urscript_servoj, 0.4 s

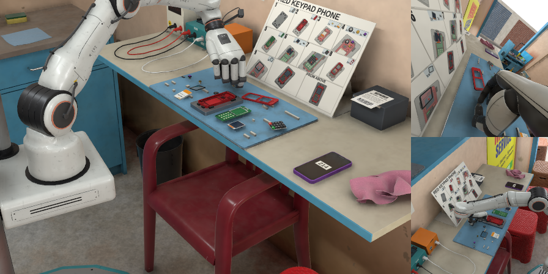R joints -27 46 65 -70 110 94, 692 165 16, 6 -5 -100, -8 -100 4, 0, tips 24 52 155, 26 80 157, 9 62 101, -14 57 90, -30 56 81. Torso joints 449. Base. Camera -131 -1332 791, 37 79 -49, 90 -44 -2
servoj([-0.4733, 0.7988, 1.1290, -1.2167, 1.9122, 1.6402])
rq_move(255)
set_thumb([0.024, 0.052, 0.155])
set_index([0.026, 0.080, 0.157])
set_middle([0.009, 0.062, 0.101])
set_ring([-0.014, 0.057, 0.090])
set_little([-0.030, 0.056, 0.081])
set_torso([0.449])
set_base([0.000, 0.000, 0.0000])

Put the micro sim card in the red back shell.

servoj([-0.4736, 0.7964, 1.1215, -1.2231, 1.9268, 1.6265])
set_thumb([0.024, 0.054, 0.154])
set_index([0.026, 0.079, 0.157])
set_middle([0.009, 0.061, 0.101])
set_little([-0.030, 0.056, 0.082])
set_base([0.000, 0.000, -0.0001])
